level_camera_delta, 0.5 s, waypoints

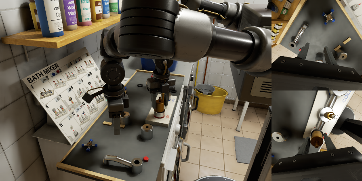R 100 465 750, 0 100 0, 95 0 30, 46. L -72 438 566, 0 100 0, -20 0 98, 50. Base. Camera 1407, 0 47 88, 100 1 0

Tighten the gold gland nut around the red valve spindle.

R500500500500375500500 L500500500500500500500 B500500500
